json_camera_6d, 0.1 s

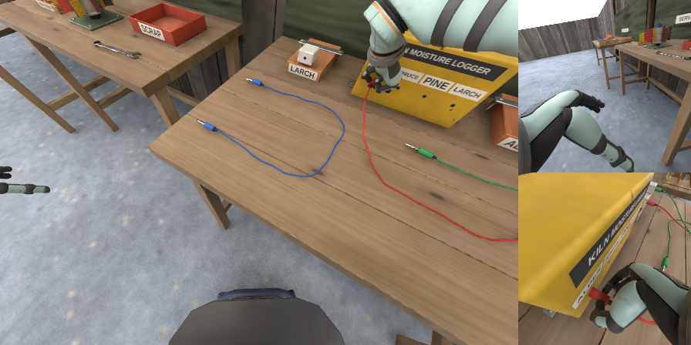R 301 -236 499, -7 -7 99, 81 58 10, 7, tips 15 25 90, 15 52 92, 6 37 53. L -441 15 343, 18 -4 98, 93 33 -16, 81, tips 13 10 103, 18 -89 104, 3 -89 105. Base. Camera 357, 1 -52 -86
{"right": {"position": [0.301, -0.236, 0.499], "rotation": [0.584, -0.811, -0.015, 0.808, 0.580, 0.100], "gripper": 0.007, "thumb": [0.015, 0.025, 0.090], "index": [0.015, 0.052, 0.092], "middle": [0.006, 0.037, 0.053]}, "left": {"position": [-0.441, 0.015, 0.343], "rotation": [0.318, -0.942, -0.103, 0.930, 0.331, -0.159], "gripper": 0.081, "thumb": [0.013, 0.010, 0.103], "index": [0.018, -0.089, 0.104], "middle": [0.003, -0.089, 0.105]}, "base": [0.000, 0.000, 0.000]}

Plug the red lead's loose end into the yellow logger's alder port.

{"right": {"position": [0.303, -0.235, 0.490], "rotation": [0.581, -0.814, -0.014, 0.810, 0.577, 0.101], "gripper": 0.022, "thumb": [0.014, 0.013, 0.090], "index": [0.013, 0.063, 0.091], "middle": [0.006, 0.037, 0.058]}, "left": {"position": [-0.441, 0.015, 0.342], "rotation": [0.318, -0.942, -0.103, 0.930, 0.331, -0.159], "gripper": 0.081, "thumb": [0.013, 0.010, 0.103], "index": [0.018, -0.089, 0.104], "middle": [0.003, -0.089, 0.105]}, "base": [0.000, 0.000, 0.000]}
